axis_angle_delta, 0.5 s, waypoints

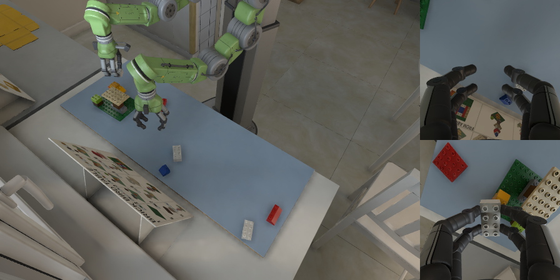R 544 -77 138, 0 -1 -100, 58 81 -1, 25, tips 18 -19 146, 18 21 146, -18 21 146, -18 -20 146. L 530 252 120, 0 1 -100, -80 61 0, 44, tips 18 30 146, 18 -30 146, -18 -30 147, -18 30 147. Base. Camera 743 884 919, -36 -46 -81, -83 55 6

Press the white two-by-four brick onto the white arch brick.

right position: 4.7 9.0 1.0; rotation: 0.01 -0.01 -1.00 31.6; gripper: 1.0; thumb: 0.0 2.9 -1.6; index: 0.0 -4.3 -2.7; middle: 0.0 -4.3 -2.6; ring: 0.0 4.0 -2.4
left position: -3.6 10.3 -3.9; rotation: -0.06 0.00 1.00 10.3; gripper: 4.4; thumb: 0.0 0.0 0.0; index: 0.0 0.0 0.0; middle: 0.0 0.0 0.0; ring: 0.0 0.0 0.0
base: 0.0 0.0 0.0
